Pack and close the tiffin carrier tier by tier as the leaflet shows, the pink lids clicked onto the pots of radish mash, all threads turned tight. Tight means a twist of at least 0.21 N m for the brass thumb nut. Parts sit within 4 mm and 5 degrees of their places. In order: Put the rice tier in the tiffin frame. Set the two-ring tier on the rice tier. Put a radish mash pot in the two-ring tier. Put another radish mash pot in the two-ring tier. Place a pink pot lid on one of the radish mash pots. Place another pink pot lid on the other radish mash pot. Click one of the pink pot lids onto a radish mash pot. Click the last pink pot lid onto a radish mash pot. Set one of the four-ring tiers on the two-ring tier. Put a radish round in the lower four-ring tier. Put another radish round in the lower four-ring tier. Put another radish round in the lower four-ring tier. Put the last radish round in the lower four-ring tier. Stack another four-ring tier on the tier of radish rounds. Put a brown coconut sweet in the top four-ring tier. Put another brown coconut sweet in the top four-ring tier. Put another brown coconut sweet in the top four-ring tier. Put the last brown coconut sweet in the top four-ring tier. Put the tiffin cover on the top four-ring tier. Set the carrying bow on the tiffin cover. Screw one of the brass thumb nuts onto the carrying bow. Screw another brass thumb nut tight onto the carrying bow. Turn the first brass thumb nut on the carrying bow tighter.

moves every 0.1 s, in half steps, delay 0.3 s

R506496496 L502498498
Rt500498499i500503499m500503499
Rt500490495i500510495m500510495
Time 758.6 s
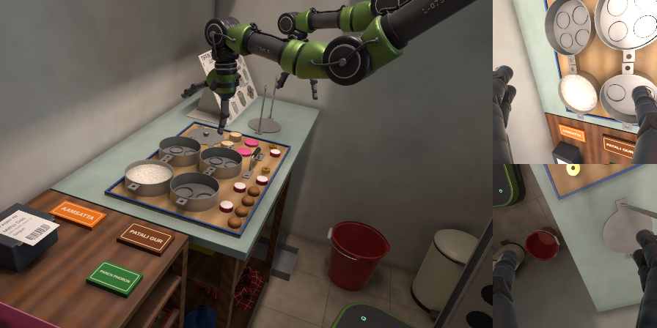C529 R559612595500600500418500557126t500425646i512574647m488574647e611525558 L480609511461588527572548450126t500575645i512426647m488426647e562546456

Rt500480488i500520489m500520489
Rt500476483i500524484m500524484
Rt500481486i500519486m500519486
Ri500511491m500511491
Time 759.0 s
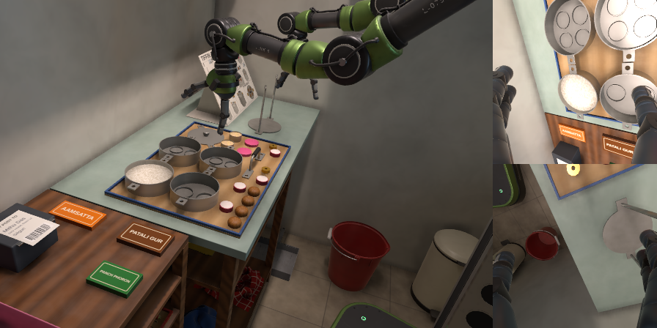C529 R558612595500600500418500557126t500419643i512579644m488579644e610525558 L480609511461588527572548450126t500575645i512426647m488426647e561546456

hold
hold
Rt500501501i500499501m500499501
R506496502504504502500t500506504i500495503m500495503 L502494500
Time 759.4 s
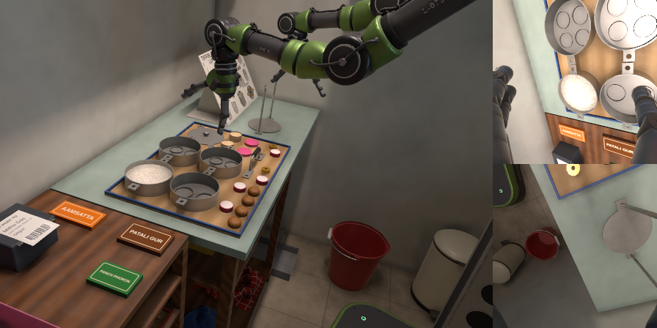C529 R558612595500600500418500557126t500397627i512601629m488601629e610524558 L480609511461588527572548450126t500575645i512426647m488426647e561546456

R505496510510510501500 L498492500502500502500
R503498520516518503500 L496488500502500504500
R502498528522524505500t500500499i500498501m500498501 L494484498502500506500
R502500536526530504500t500506504i500494504m500494504 L492482498504498506500
R502498540528534506500t500501500i500501500m500501500 L488478499504498508500
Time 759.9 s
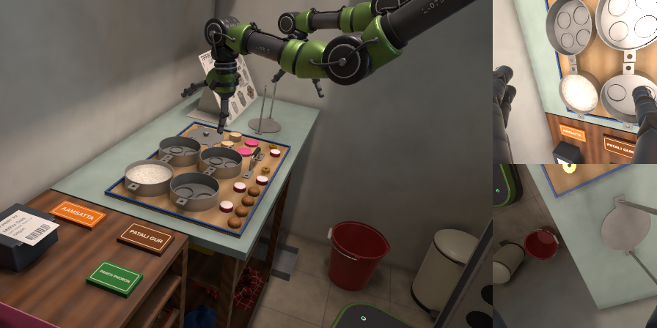C529 R558612597500600503419498559126t500402631i512597632m488597632e611526557 L480608512460588527572548451126t500575645i512426647m488426647e561546456

R502500540528536506500i500501499m500501499 L486474497506498508500
R502500540529536508500 L486472497507498510500
R504500538529538508500t500498499 L484468495507498512500
R504500538529538508500 L484468493509498512500
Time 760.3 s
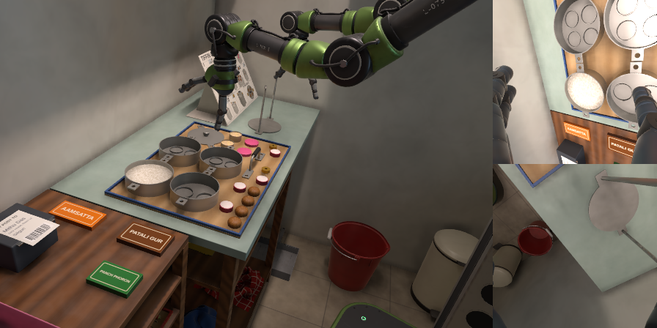C529 R558612603499598518431486571126t500405632i512595634m488595634e614530557 L478605512457585529571552452126t500575645i512426647m488426647e562547455

R506500536527538508500 L483464489509498513500
R508502534525538509500 L485466487509496513500
R510502531523540509500 L487466485509496513500
R510500531523540511500 L489468485509496513500
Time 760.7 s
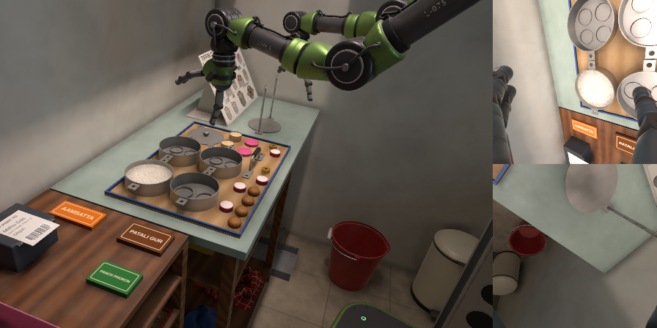C529 R558612610500595532447473580126t500404631i512595633m488595633e617534555 L475601511452582532568557455126t500575645i512426647m488426647e563548454

R510500529523542511500 L491468483509496515500
R512502525521542511500 L495470480509496515500
R511500523521542513500 L499470476509496515500
R513500521519540513500 L500470474509496513500
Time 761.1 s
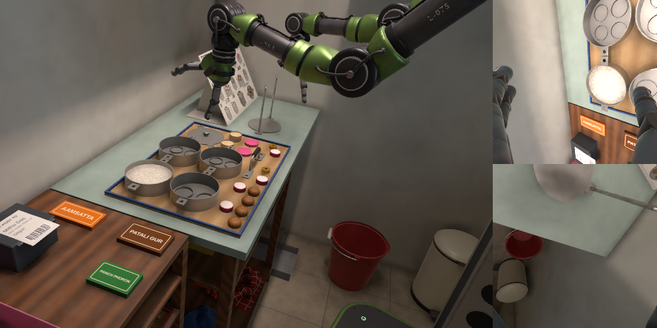C529 R559613617505589546471458586126t500403631i512595633m488595633e618536555 L472595509445576535564566460126t500575645i512426647m488426647e565551451

R515502519517540513500 L502470472509496513500
R515502517517542515500 L506472470509496513500
R515502515515542515500 L510474467507496516500
R515502513515542515500 L514474465507496516500
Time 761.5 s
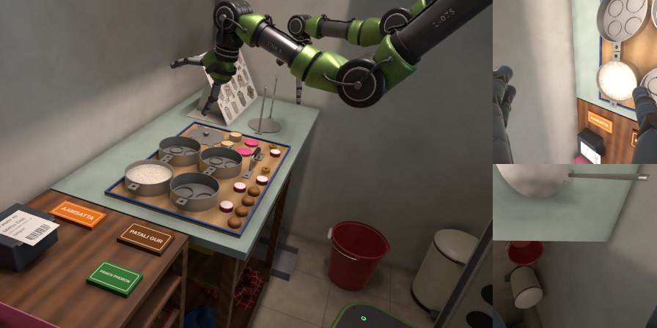C529 R561613621512584553495447585126t500403631i512595633m488595633e621539554 L471590505438569537559573465126t500575645i512426647m488426647e568554447

R515500513513542515500 L518476463507496516500
R515500511513542517500 L520476461509496513500
R515500509511542517500 L522476461507496514500
R514502505511542517500 L524478461507496512500
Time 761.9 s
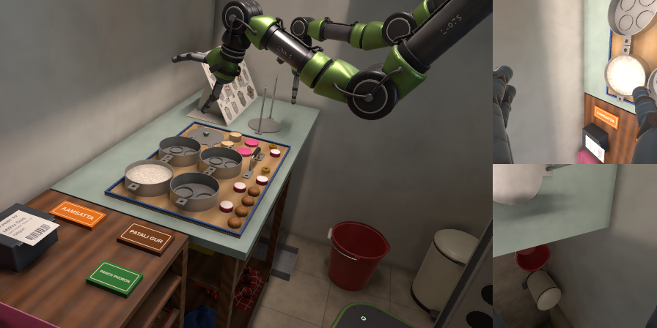C529 R563614624519580557520440578126t500403631i512595633m488595633e623542553 L472585500431561539553579470126t500575645i512426647m488426647e574559443

R512500505509542519500 L528480460507496512500
R512500503509542519500 L528480462507496512500
R512500501507542520500 L530480462505496512500
R512502499505542522500 L530482464505496512500
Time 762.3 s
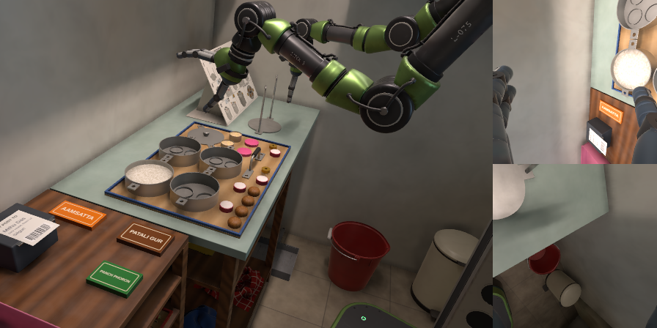C529 R565614626525579556544439566126t500403631i512595633m488595633e625544552 L476581494426554540548584474126t500575645i512426647m488426647e580563438

R510500497505542522500 L532484464505496510500
R510502497503542522500 L534484464505496510500
R506500496503540524500 L534482464504496508500
R506500496501540524500 L534482464504496508500
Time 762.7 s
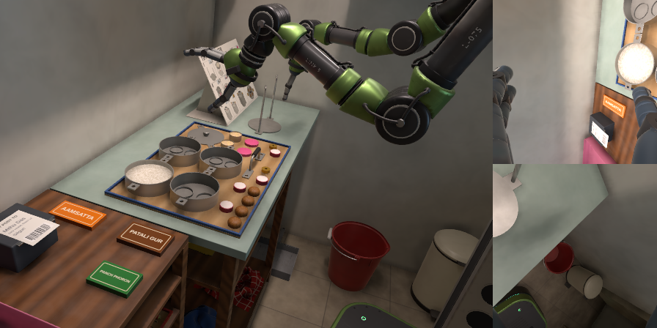C529 R567615627530580553566443549126t500403631i512595633m488595633e628547551 L480578488422548539543588478126t500575645i512426647m488426647e588566433

R504500494501540524500 L534482466504496508500
R504500494501540524500 L536484466504496508500
R502500492500540526500 L536484468502496508500
R502500492500538526500 L536484468502498508500
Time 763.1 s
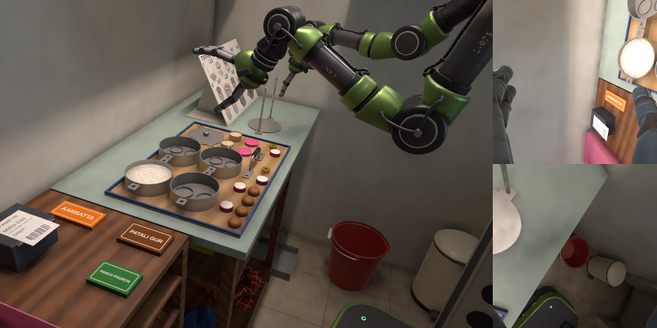C529 R568615626531583546582452531126t500403631i512595633m488595633e631549550 L486575482419544539539590481126t500575645i512426647m488426647e595568429

R497500490498538528500 L536484470502498508500
R495500490498538528500 L534484470502498506500
R495502490496538528500 L531484474502496506500
R493500490496536528500 L529486476502496506500
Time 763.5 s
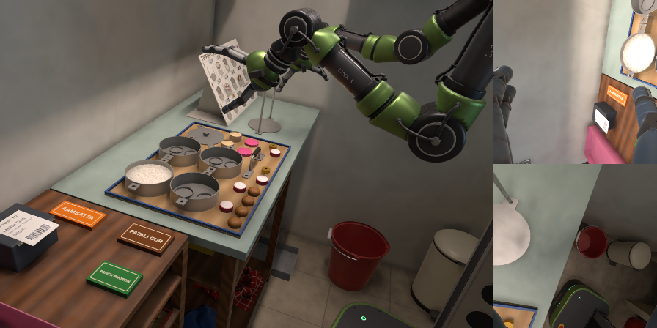C529 R568616625528588539593465510126t500403631i512595633m488595633e634552548 L491573476416539538536592484126t500575645i512426647m488426647e603570425

R491500490494536530500 L525488478
R489500491494534530500 L523490481502498504500
R489500491494532530500 L521490485
R489500491494530528500 L517492487
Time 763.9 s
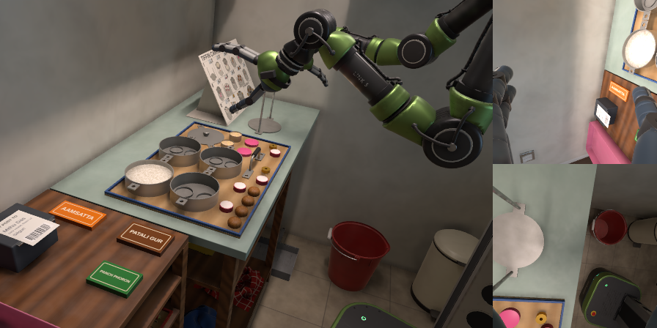C529 R567616623521592532598481489126t500403631i512595633m488595633e636554546 L496570472414536537533593485126t500575645i512426647m488426647e609571422

R491500490495524522500 L513492489502500502500
R494500494497518516500 L510496491
L508496496500500502500
L504498498
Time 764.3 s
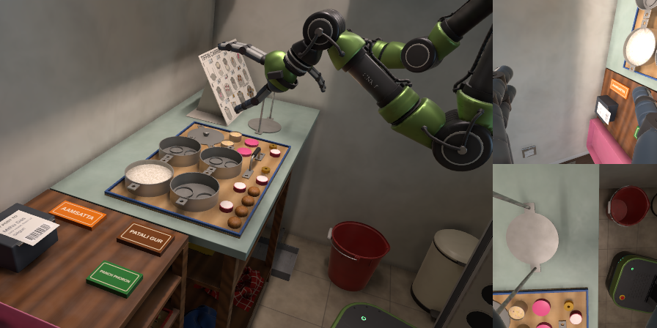C529 R564617622510596525596497471126t500403631i512595633m488595633e639556545 L499569470414534537532594486126t500575645i512426647m488426647e613571421

hold
hold
R502498498
hold
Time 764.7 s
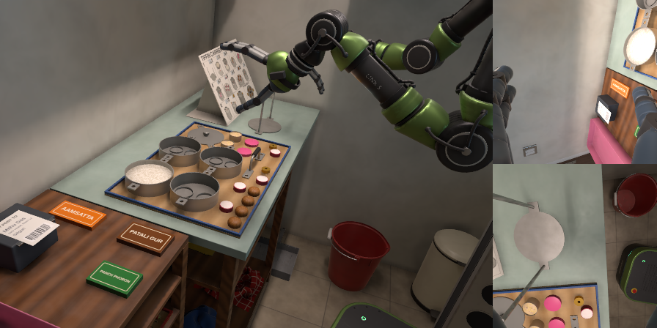C529 R563617621507597524594502466126t500403631i512595633m488595633e640557544 L500568469413534537531594487126t500575645i512426647m488426647e614571420

R504496496 L504498498
L504496496
hold
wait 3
B501501506
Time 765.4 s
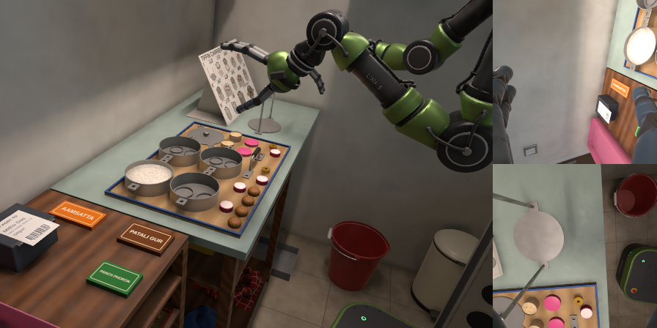C529 R564616621507597524594502466126t500403631i512595633m488595633e641557543 L500568469413534537531594487126t500575645i512426647m488426647e615571420

B504502516
B507503527
R498498496500500500500 B510505538
B512506548
B514507556
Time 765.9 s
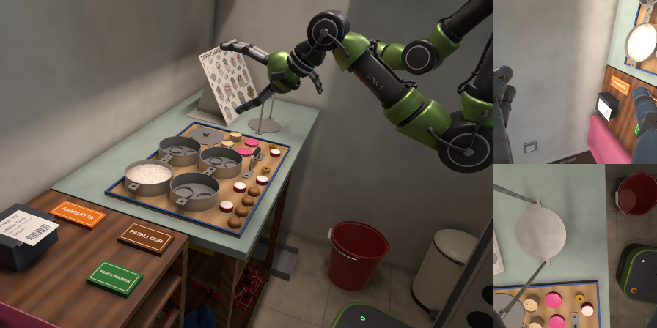C529 R560616619506597524595502468126t500403631i512595633m488595633e638557543 L500568465412534535531594487126t500575645i512426647m488426647e615571419

B516508563
B518509569
B518510574
R502498498 B519511577
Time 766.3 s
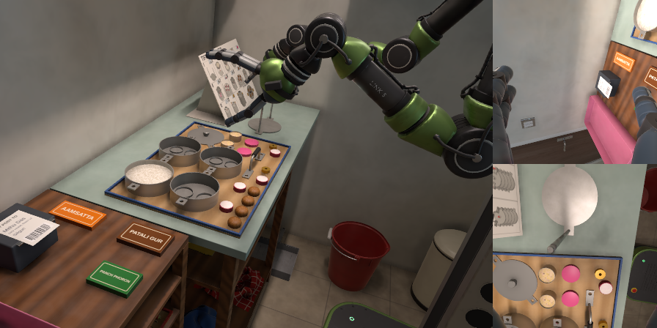C529 R531617604503597524598502481126t500403631i512595633m488595633e620557540 L493568443409534522533594492126t500575645i512426647m488426647e614571413

B519511577
B519510576
B518510574
B517509570
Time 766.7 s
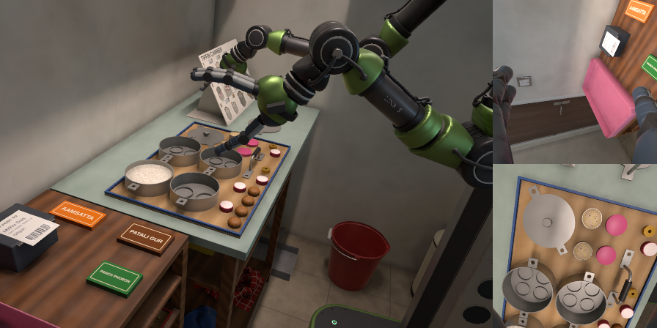C529 R497617576498597524600502501126t500403631i512595633m488595633e593557529 L491568412406534504534594498126t500575645i512426647m488426647e616571404

B516508564
B514507557
B512506549
B510505539
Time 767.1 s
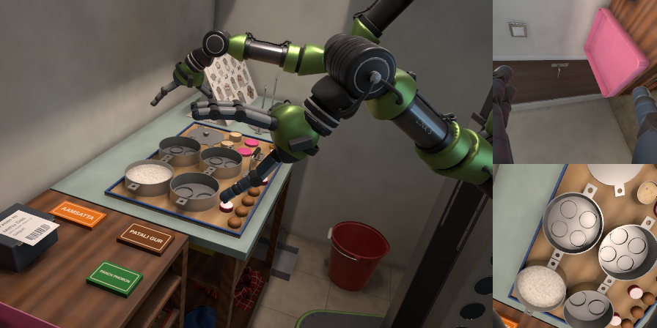C529 R461617530492597523596502526126t500403631i512595633m488595633e569558512 L497568370408534480533594507126t500575645i512426647m488426647e619571396

B508504528
B504502517
hold
hold
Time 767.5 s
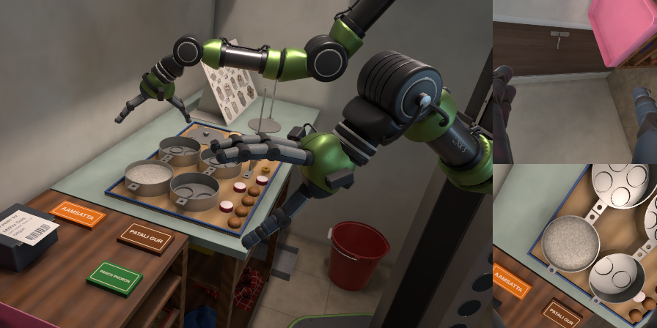C529 R446616499489597522591502541126t500403631i512595633m488595633e555558498 L506568346412534467532594512126t500575645i512426647m488426647e622571391

hold
hold
hold
hold
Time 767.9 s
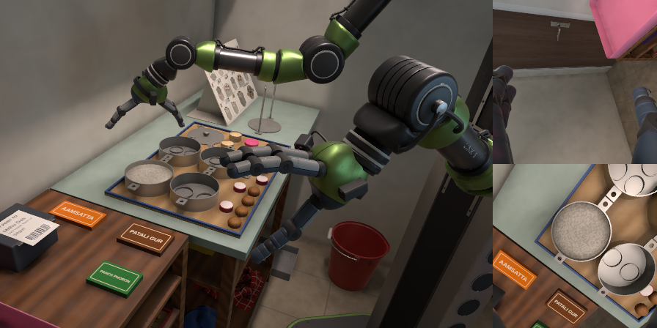C529 R444616493488597521590502543126t500403631i512595633m488595633e553558495 L508568342413534464531594513126t500575645i512426647m488426647e623571390

hold
hold
L504498502
hold
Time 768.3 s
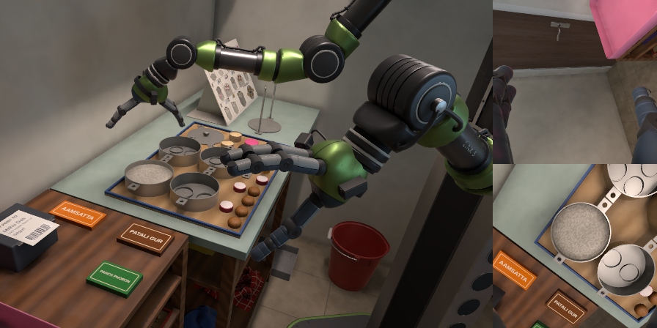C529 R443616493488597521590502543126t500403631i512595633m488595633e553557495 L508568342413534464531594513126t500575645i512426647m488426647e623571390

hold
hold
R502500500
R502508500500502500500
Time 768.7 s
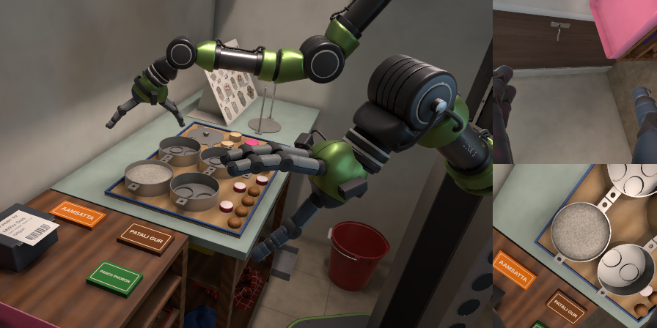C529 R444616493488597521590502543126t500403631i512595633m488595633e553558495 L508568342413534464531594513126t500575645i512426647m488426647e623571390

R500520502500504500500
R498536502500506500500
R496546502500508500500
R496544502500508500500
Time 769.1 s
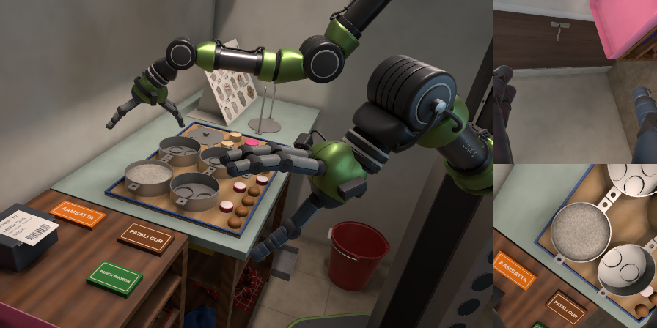C529 R443617493488597521590502543126t500403631i512595633m488595633e553557495 L508568342413534464531594513126t500575645i512426647m488426647e623571390

R496534502500506502500
hold
R502508500
hold
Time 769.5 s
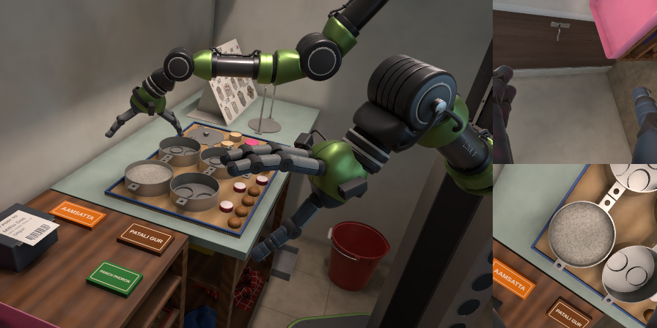C529 R442625494489597522592502539126t500403631i512595633m488595633e550556494 L508568342413534464531594513126t500575645i512426647m488426647e623571390

hold
hold
R502500502 L502500500
R502508502e496506500 L502508500e498510498
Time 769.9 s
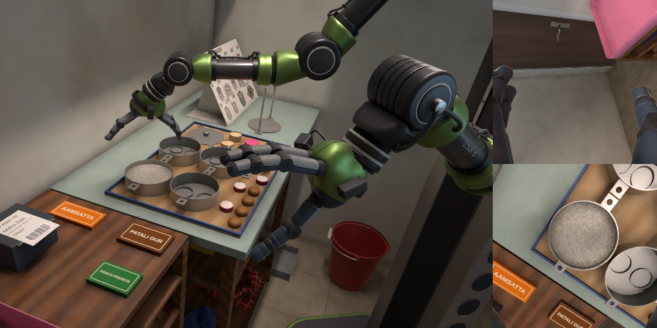C529 R442626494489597522592502538126t500403631i512595633m488595633e550556494 L508568342413534464531594513126t500575645i512426647m488426647e623571390

R502524500e496524500 L502524500e498526498
R502542500e494538498 L502544500e500542500
R502558500e494546498 L502558500e502550500
R502560500e494548498 L502562500e502552502
R502556500e494548500 L502558502e502552500
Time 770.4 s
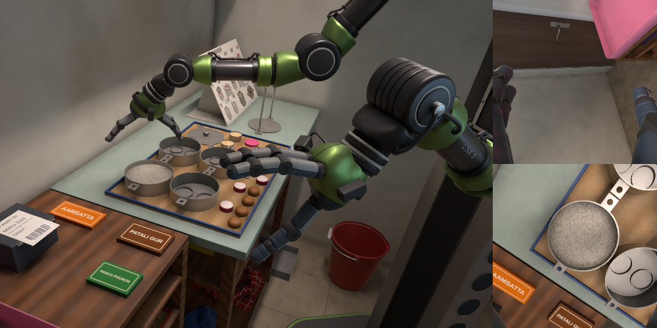C529 R442628494489597522592502538126t500403631i512595633m488595633e550557494 L508570342413534464531594513126t500575645i512426647m488426647e623572390

R502550500e496550500 L504550502e498552500
R502540500e498552500 L504540502e494552496
R502526500e500542500 L504526500e492542496
hold
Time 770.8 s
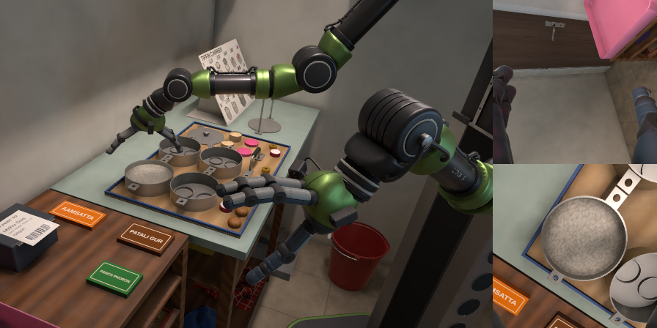C529 R442638494489597522592502538126t500403631i512595633m488595633e549565494 L508580342413534464531594513126t500575645i512426647m488426647e624581390

hold
hold
hold
R504514502
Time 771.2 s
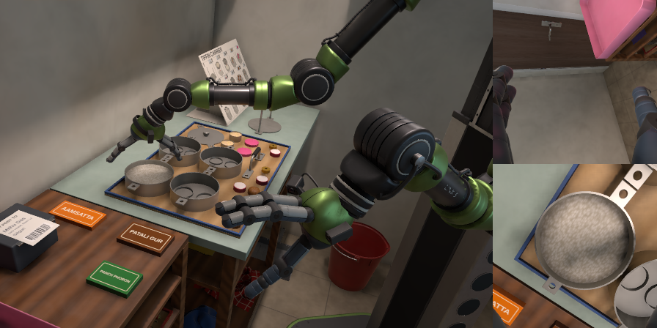C529 R442644494489597522592502538126t500403631i512595633m488595633e550573494 L508585342413534464531594513126t500575645i512426647m488426647e623588390

R504532502500502500500
R504550502
R504558502
R502548500
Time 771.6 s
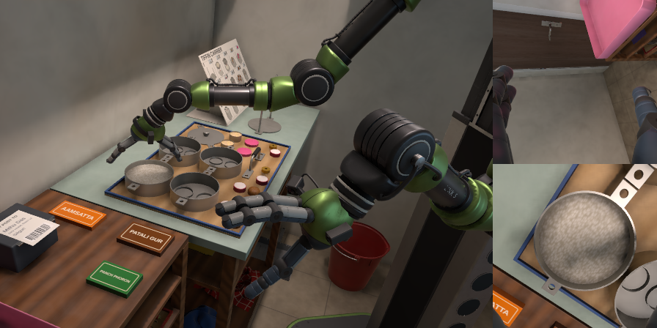C529 R442645494489597522592502538126t500403631i512595633m488595633e550573494 L508585342413534464531594513126t500575645i512426647m488426647e623588390

R502534500
R502518500
hold
hold
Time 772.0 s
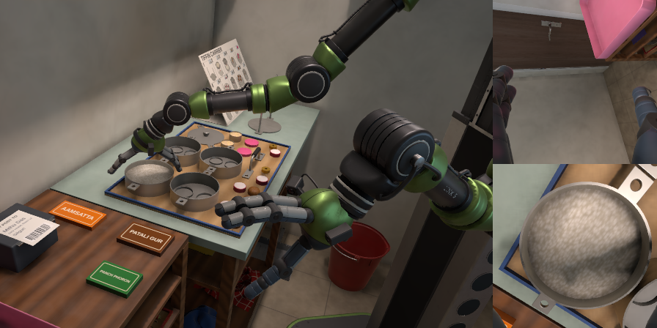C529 R442654494489597522593502537126t500403631i512595633m488595633e547571494 L508586342413534464531594513126t500575645i512426647m488426647e623588390

Rt500504503i500495503m500495503
Rt500512509i500488509m500488509
Ri500488509m500488509
Rt500510507i500487508m500487508
Rt500514507i500497501m500498500
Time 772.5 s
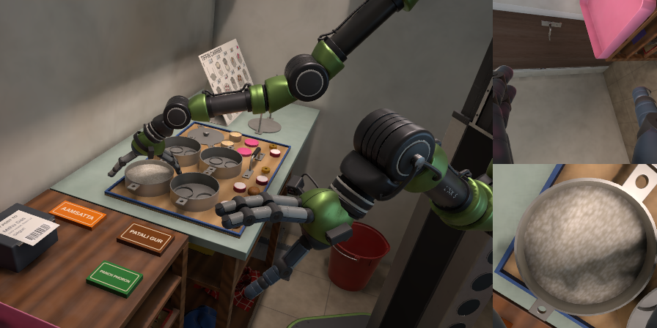C529 R443656494489597522593502537126t500404632i512594634m488594634e546570494 L508585342413534464531594513126t500575645i512426647m488426647e623588390

Rt500514506m500500499
Rt500512504
Rt500499500i500496502m500496502
Rt500511504i500484507m500485507
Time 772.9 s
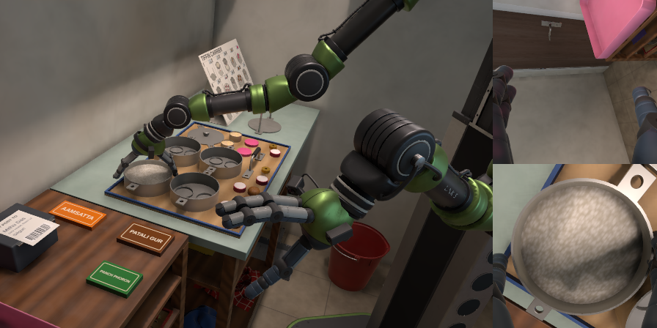C529 R443655494489597522593502537126t500418642i512583642m488583641e546570494 L508585342413534464531594513126t500575645i512426647m488426647e623588390

Rt500527506i500472510m500474510
Rt500536505i500469509m500470509
Rt500535505m500473508
Rt500539506i500466510m500468510
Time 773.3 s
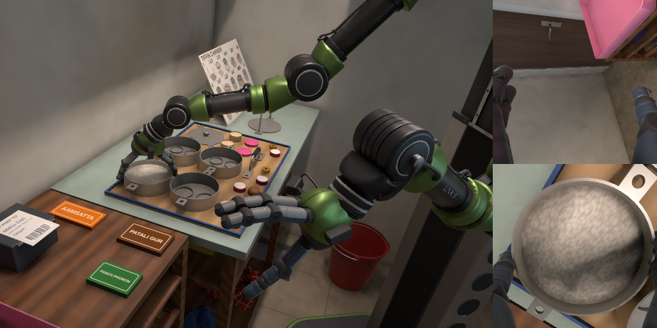C529 R443656494489597522593502537126t500426645i512582641m488582641e546570494 L508586342413534464531594513126t500575645i512426647m488426647e623588390

hold
hold
R502486502
R502470502
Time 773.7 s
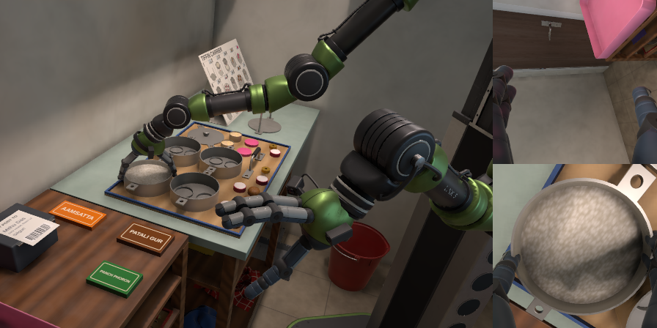C529 R443655494489597522593502537126t500429646i512581642m488581642e546570494 L508586342413534464531594513126t500575645i512426647m488426647e623588390

R502442504
R504418508
R520412525i500468509m500470509
R533420548
R549438577
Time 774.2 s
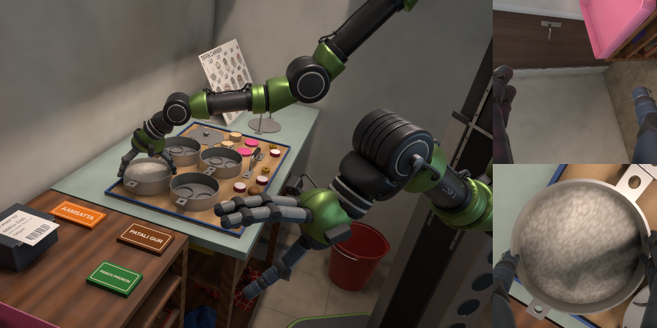C529 R442652494489597522593502537126t500428646i512580643m488580643e548572494 L508586342413534464531594513126t500575645i512426647m488426647e623588390

R558450597
R565456608
R567458612
R569458614
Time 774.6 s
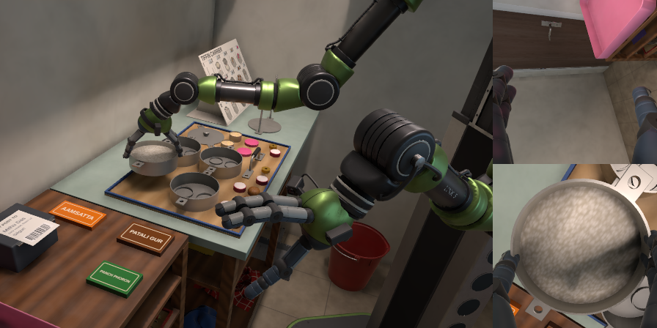C529 R447639501488597522593503537126t500428646i512580643m488580643e556577497 L508585342413534464531594513126t500575645i512426647m488426647e623588390

R569458614
R569458614
R567458612500498498500t500541506i500469509m500471509
R567458612
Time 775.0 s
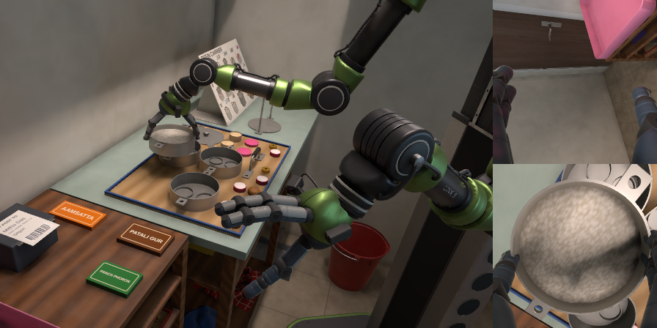C529 R458633520488597521593503537126t500428646i512580643m488580643e566581502 L508585342413534464531594513126t500575645i512426647m488426647e623588390

R567458612
R569458612
R569458612
R569456612
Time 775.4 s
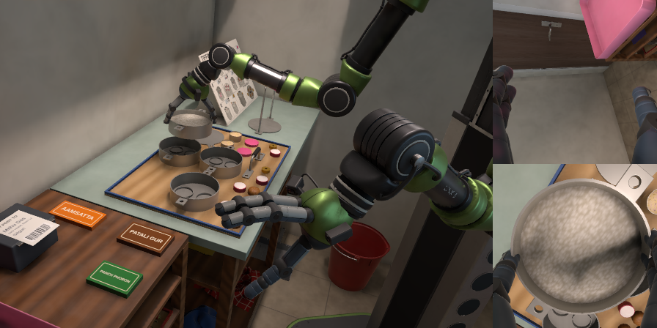C529 R469626539489597521592503538126t500428646i512580643m488580643e573583507 L508585342413534464531594513126t500575645i512426647m488426647e623588390

R569456612
R569456612
R569456612502500500500
R569458612
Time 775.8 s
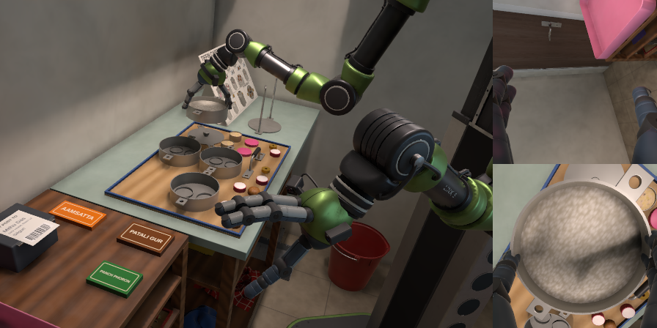C529 R480620558489597521592502538126t500428646i512580643m488580643e576584511 L508585342413534464531594513126t500575645i512426647m488426647e623588390

R569458612
R569458612
R569456612
R569456612
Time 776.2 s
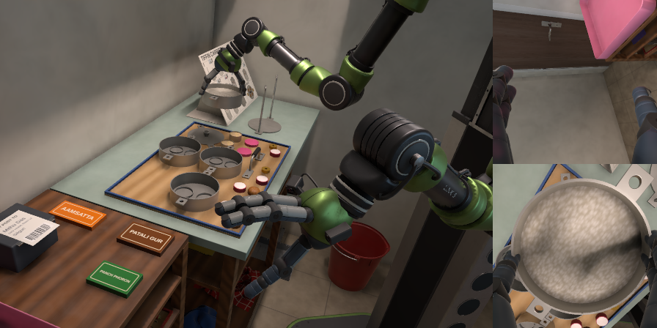C529 R491614577489597521592503539126t500429646i512581643m488580643e577583518 L508585342413534464531594513126t500575645i512426647m488426647e623588390

R569458612
R571462612
R571468614t500541506m500471509
R571482614
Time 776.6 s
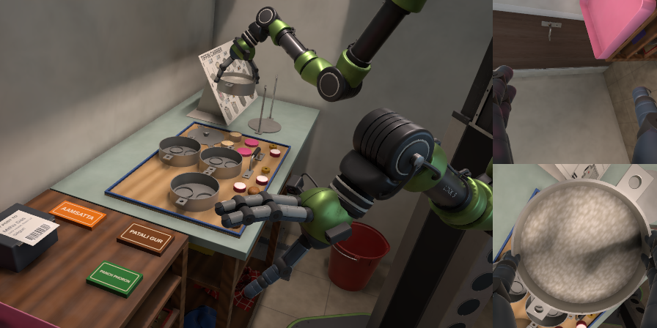C529 R502607597489597521592502539126t500429646i512581643m488581643e577580527 L508585342413534464531594513126t500575645i512426647m488426647e623588390

R569498612
R562522598500498500500
R553542581
R537548554
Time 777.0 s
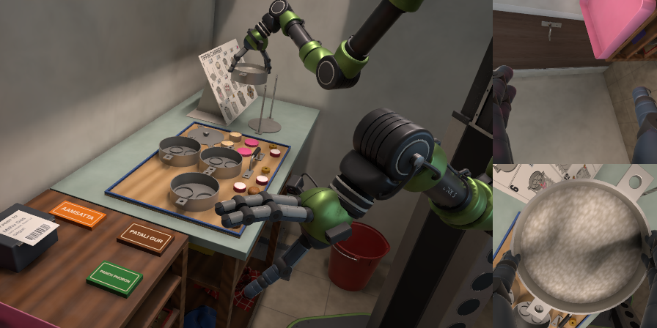C529 R514603616489597521592502539126t500429646i512581643m488581643e577575539 L508585342413534464531594513126t500575645i512426647m488426647e623588390

R524544531
R511524513
R506510504
hold
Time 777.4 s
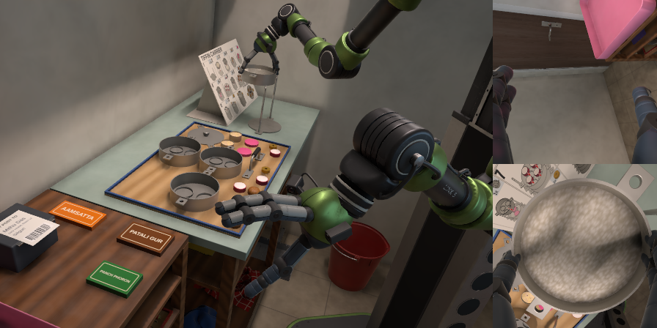C529 R523609631488597520592503539126t500429646i512581643m488581643e579570548 L508585342413534464531594513126t500575645i512426647m488426647e623588390

hold
hold
hold
R504494496
